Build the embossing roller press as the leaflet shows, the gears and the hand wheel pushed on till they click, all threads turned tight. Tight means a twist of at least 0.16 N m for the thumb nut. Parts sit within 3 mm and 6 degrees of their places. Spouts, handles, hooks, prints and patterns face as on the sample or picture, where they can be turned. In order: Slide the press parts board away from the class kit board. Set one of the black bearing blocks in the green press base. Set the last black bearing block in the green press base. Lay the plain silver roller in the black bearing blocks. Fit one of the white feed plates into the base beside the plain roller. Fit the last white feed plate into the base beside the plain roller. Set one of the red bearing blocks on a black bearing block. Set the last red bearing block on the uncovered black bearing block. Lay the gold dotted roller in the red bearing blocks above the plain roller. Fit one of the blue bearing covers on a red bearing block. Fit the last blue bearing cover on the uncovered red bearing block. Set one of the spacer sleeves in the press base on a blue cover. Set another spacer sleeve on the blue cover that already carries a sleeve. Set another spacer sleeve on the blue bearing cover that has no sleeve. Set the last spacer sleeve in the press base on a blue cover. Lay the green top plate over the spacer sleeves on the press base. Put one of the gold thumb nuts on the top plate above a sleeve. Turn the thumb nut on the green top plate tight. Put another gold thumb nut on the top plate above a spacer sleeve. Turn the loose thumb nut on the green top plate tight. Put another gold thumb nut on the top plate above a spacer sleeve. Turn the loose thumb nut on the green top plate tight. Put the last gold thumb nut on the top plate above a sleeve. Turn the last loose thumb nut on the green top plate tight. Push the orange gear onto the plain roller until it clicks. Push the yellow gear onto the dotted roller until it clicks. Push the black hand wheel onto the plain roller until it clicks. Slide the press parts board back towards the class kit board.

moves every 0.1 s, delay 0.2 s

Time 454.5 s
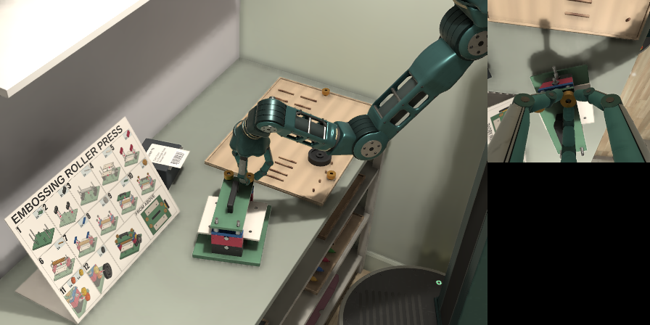C540 R507790579500600499562500422021t500480652i516509651m484509651e577758579

R500500501500442500500t500509496i489494495m510494495
R499500500500459501500t500513495i485491492m515491492
hold
R500499500
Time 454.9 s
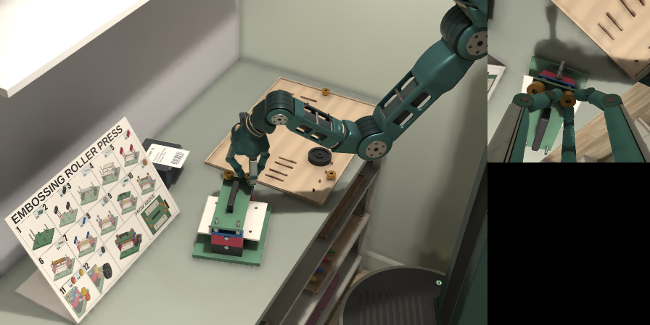C540 R507790579501600500597499476021t500480651i516509651m484509651e582762584

hold
hold
R500500500500523499500
R500500500500545499500
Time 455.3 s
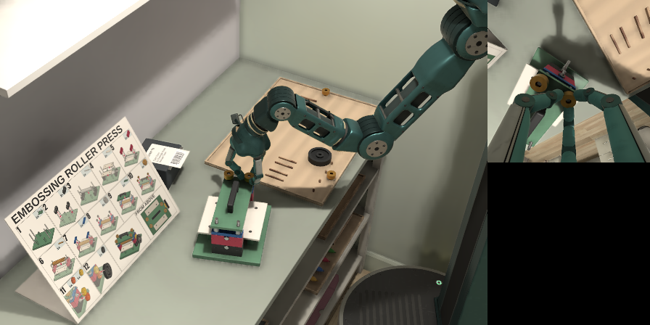C540 R507790579500600500600500491020t500481652i516509651m485509651e583763585

R500499499500555500500
R500499500500552501500t500508496i490494495m510494495
R500499500500535500500t500503499i497498499m504498499
R500499500500512500500t500499500i501500500m499500500
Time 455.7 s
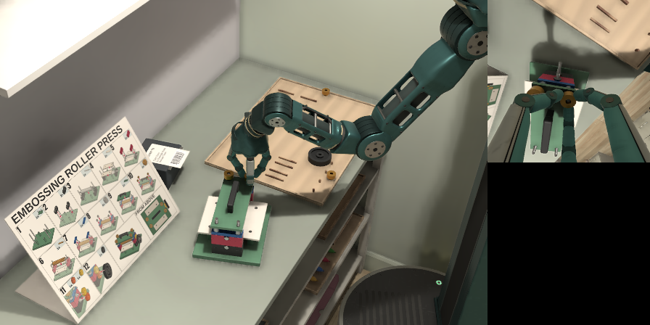C540 R507790579500600499583499444020t500481652i515509651m485509651e580760582

R500500500500481500500t500499500
R500500500500455500500t500501500i499499500m501499500
R500500500500443500500t500507498i492495497m507496497
R500500500500445500500t500512495i486492493m513492493
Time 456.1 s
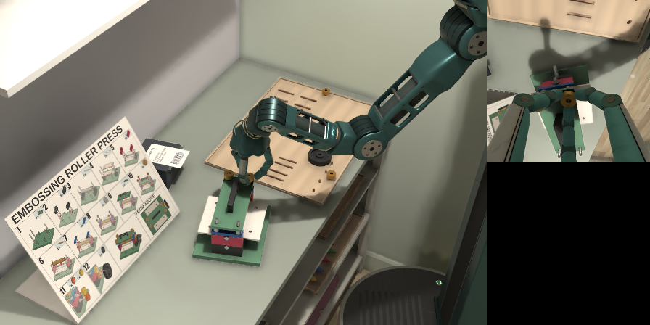C540 R507789579500600499570500429023t500479652i517510652m483510651e578759580

R500500500500466501500t500513494i484491492m515491492
R500500500500492501500
R500500500500521500500
R500500500500543499500
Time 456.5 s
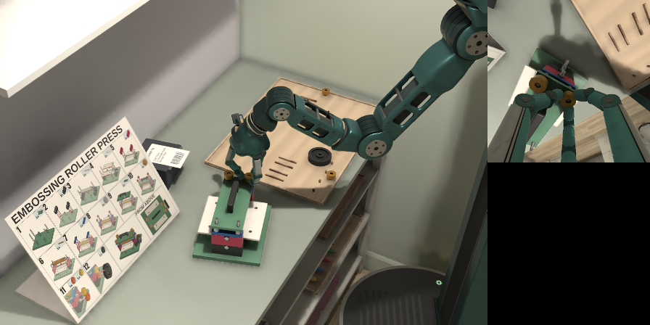C540 R507790579500600500600500490020t500481652i516509651m485509651e582762585

R500500500500554500500i486492492
R500500500500553500500t500509496i489494494m510494495
R500499500501536500500t500503499i496498499m504498499
R500499500501512500500t500499500i501500500m499500500
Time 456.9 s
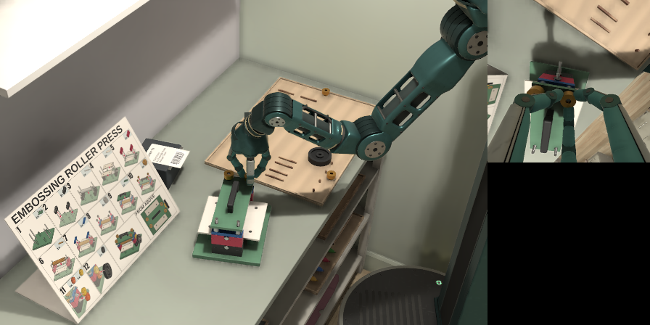C540 R507790579500600499583499445020t500481652i515509651m485509651e580760582

R500500500500481500500t500499500
R500500500499456500500t500502499i498499499m501499499
R500500501500443500500t500507497i491495496m508496497
R500500501500445501500t500512495i486492493m513492494
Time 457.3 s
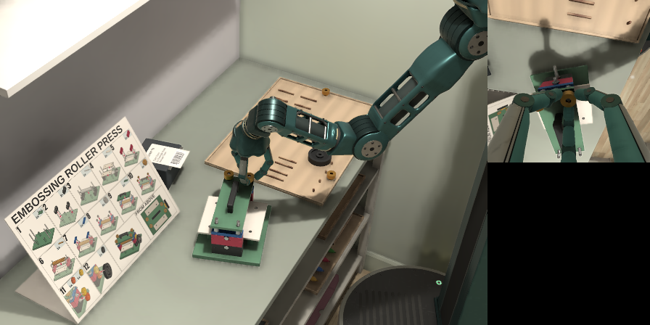C540 R507789579500600500571500429023t500479652i517510652m483510652e578759580

R499500500500466501500t500514494i484491492m516491492
R499500500500492500500
R500500500500521500500t500512495
R500500500500543500500t500511495
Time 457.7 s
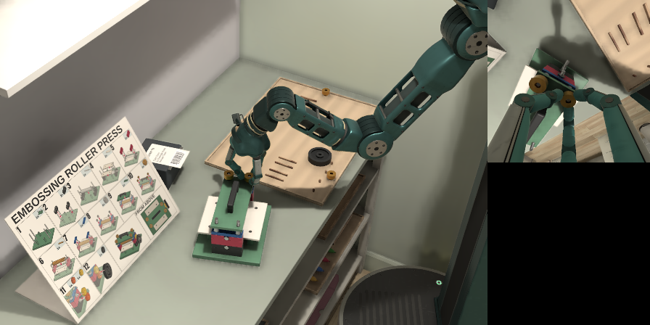C540 R507790579500600500600500490020t500481652i515509651m485509651e582762585

R500500500500554500500
R500500500500553500500t500509496i488493494m511493494
R499500500501535500500t500503499i496498499m504498499
R499500500501516500500t500499500i501500500m499500500
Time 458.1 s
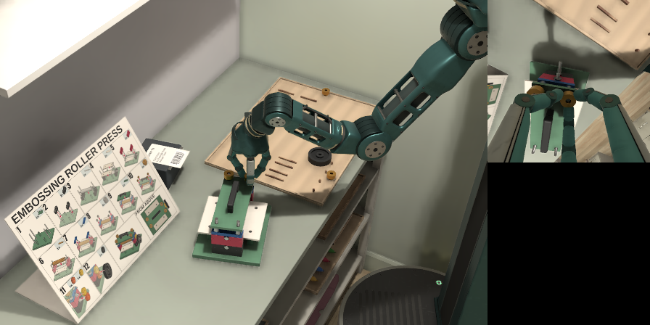C540 R507789579500600499588499453020t500481652i515509652m485509651e580760582

Rt500499500i501501500
Rt500498499i501501499m499501499
Ri501501499m499501499
R500500500
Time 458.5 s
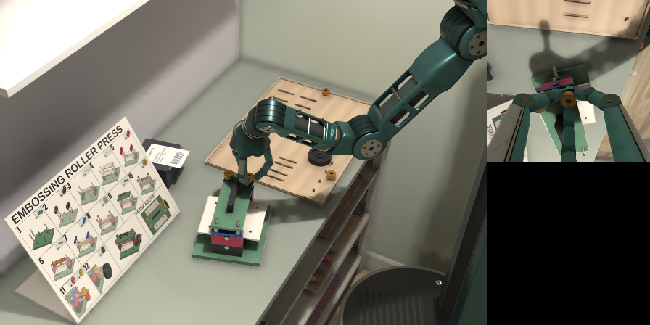C540 R507789579500600500561500421023t500479652i517510652m483510652e577757579

Rt500499500
hold
Ri501501500
Rt500499501i502501501m499501501
Rm498501501
hold
R500500500499483500500
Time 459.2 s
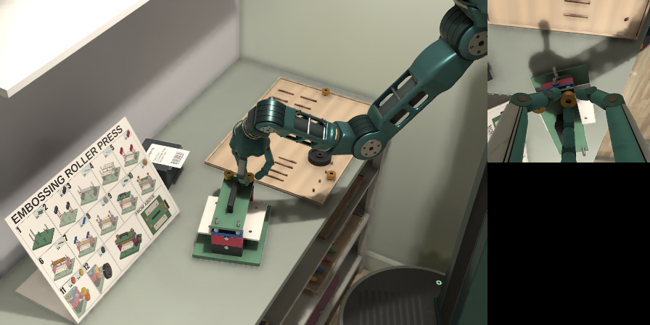C540 R507789579500600500561500421028t500477652i519511652m481511651e577757579

R500500500499460500500t500501500i499500500
R501500501500446500500t500505500i496498500m503498500
R501499501500442501500
R500499501500459501500
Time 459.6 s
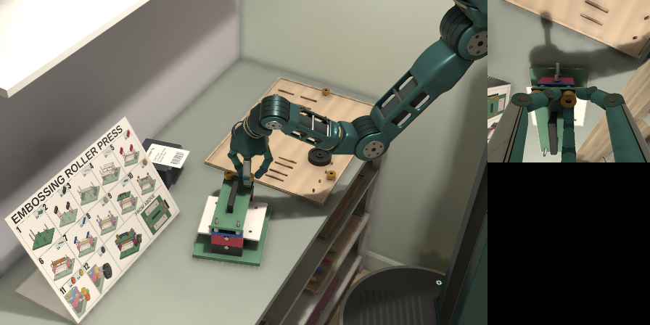C540 R507790579501600499585499448029t500477652i520511652m480511652e579760581

Rt500503498i497498498m503498498
R500500499500513500500t500507496i491495495m509495495
R500500499500539500500t500510495i487493493m512493493
R500500499500553500500
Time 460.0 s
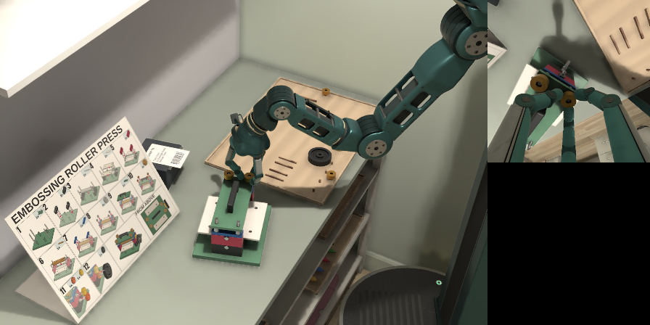C540 R507789579500600500599500490022t500480652i516509652m483510652e582762586

R500499500500556500500m510494495
R500499500500542500500t500504498i495497497m504497498
R499499500501520500500t500499500i501500500m499500500
R499500500500490500500t500499500i501501500m499501500
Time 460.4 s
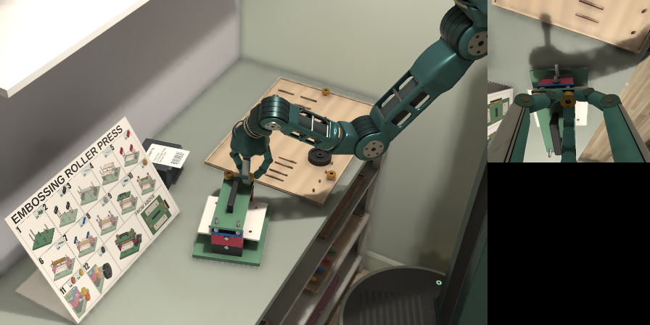C540 R507790579500600499569499427020t500481652i515509651m484509651e579759581

R500500500500462500500t500499501i501501501m498501502
R501500500500446500500t500504499i494497498m503498499
R500500500500442500500t500508497i489494495m509495496
R500500500500459501500t500513494i484491492m515491492
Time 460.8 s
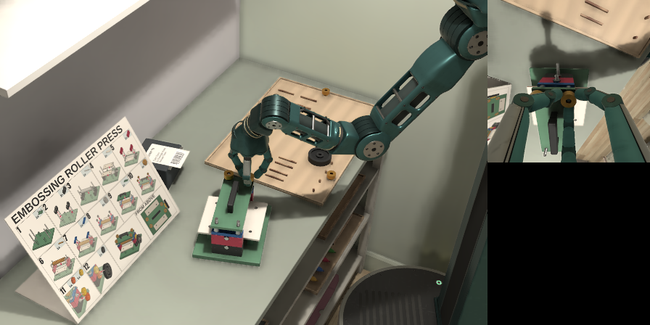C540 R507789579500600500585499448025t500479652i518510652m482510652e579760581

R499500500500483501500
R500499500500513500500
R500499500500538500500
R500500499500552500500
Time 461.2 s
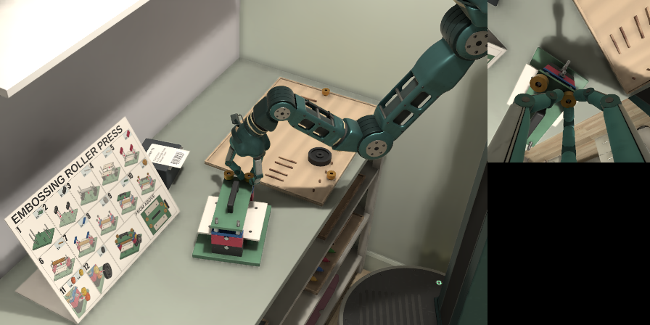C540 R507790579500600500599500489020t500482651i515509651m484509651e582762585

R500500500500556500500t500510495i487493493m511493494
R500499500500542500500t500504498i494497497m505497498
R500499500501521500500t500499500i501500500m499500500
R499500500500490500500t500499500
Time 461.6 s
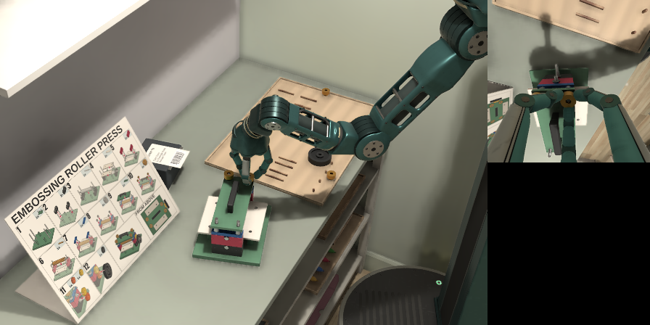C540 R507790579500600499569499427020t500481652i515509651m484509651e579759581

R500500500500462500500t500499501i501500501m498501501
R501500501500445500500t500504498i493496497m505497498
R500500501500442500500t500510496i487493494m511494495
R499500500500459501500t500513494i484491491m515491492
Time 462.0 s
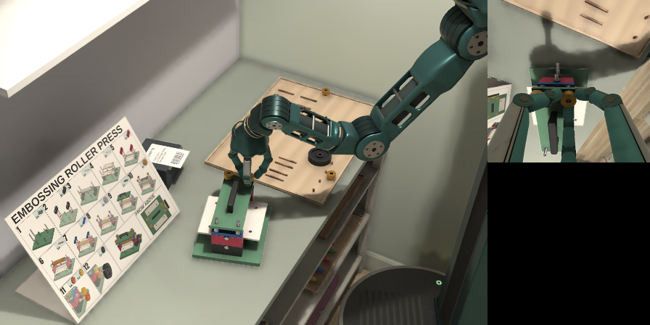C540 R507789579500600499579499439024t500479652i518510652m483510651e579760581

Rt500510496i488493494m512493494
Ri487493493
Rt500510496i485492492m514492493
hold
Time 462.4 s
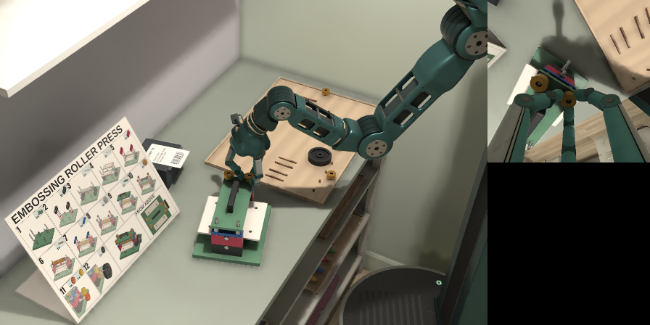C540 R507790579500600500600500492020t500481651i516509652m484509651e582762585

hold
R500500500500523499500
R500500500500545499500
R500500500500555500500
R500500500501553500500t500508496i489494494m511494494
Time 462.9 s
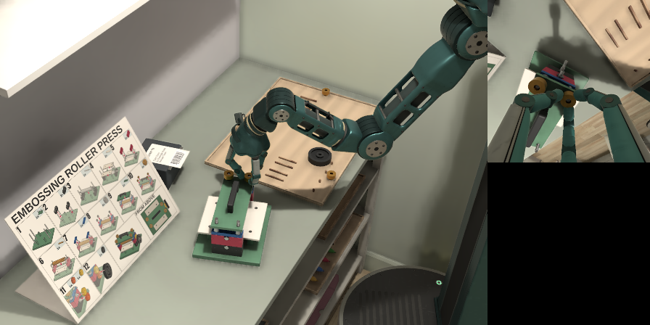C540 R507789579500600500598500480020t500481652i515509651m484509651e582762585

R499500500501535500500t500503499i497498499m503498499
R499500500500511500500t500499500i501500500m499500500
R500500501500481500500t500499500i501500500m499501500
R501500501500456500500t500501500i498499500m501499500
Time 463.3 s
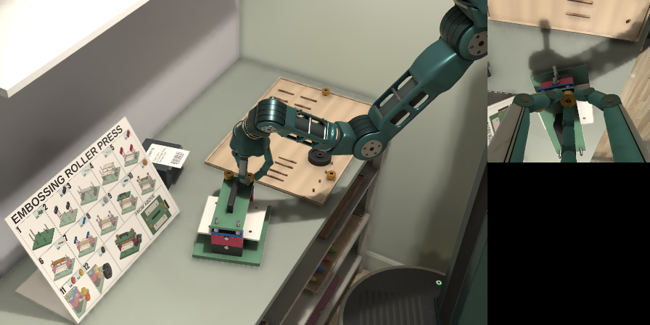C540 R507789579500600500563500422022t500480652i516510652m484509651e577758580

R501500500500444500500t500507498i491495496m508495497
R500500500500445500500t500512495i486492493m514492493
R499500500500466501500t500513494i485491492m516491492
R499500501500492501500t500513494i485491492m514492493
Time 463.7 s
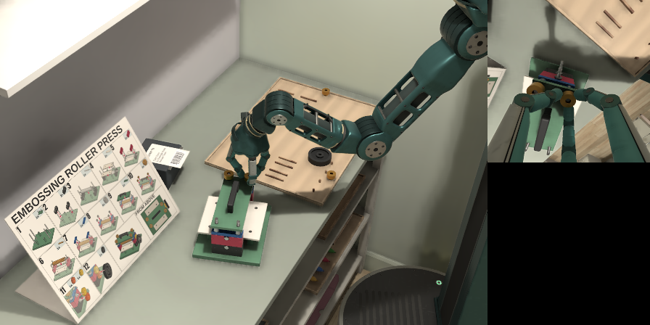C540 R507789579501600500596499472021t500480652i516509652m484509652e581761583

R500500500500521500500m514492492
R500500500500543500500t500511495
R500500500500554500500
R500500500500553500500t500509496i489493494m511494494
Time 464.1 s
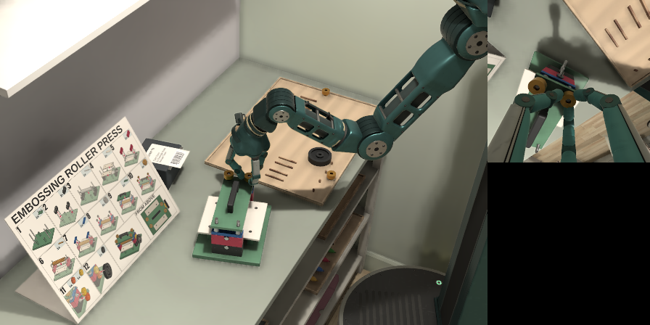C540 R507790579500600500596500471020t500481652i516509652m485509651e582762585

R499499500500536500500t500503499i497498499m504498499
R499499500500512500500t500499500i501500500m499500500
R500500501500481500500t500499500i501501500
R501500501500456500500t500502499i497498499m502499499
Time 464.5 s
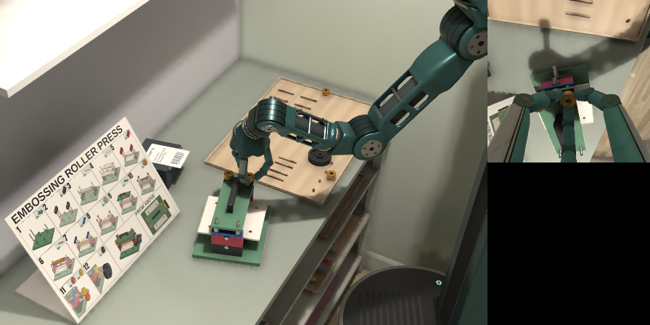C540 R507789579500600499562500422022t500480652i516510652m484509652e577758580

R501500501500443500500t500507498i490494496m509495497
R500500500500445501500t500512495i485491493m515492493
R499500500500466501500t500514494i485491492m517490491
R499500500500492501500
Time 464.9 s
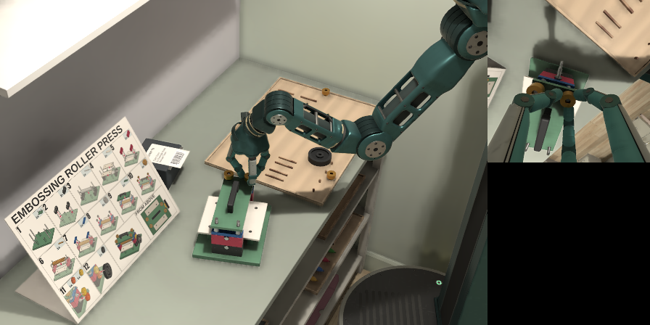C540 R507789579501600500593499462022t500480652i516509652m484510652e581761583

R499500500500521500500
R500500500500543500500t500511495
R500500500500554500500m515491492
R499500500500553500500t500509496i489494494m511493494
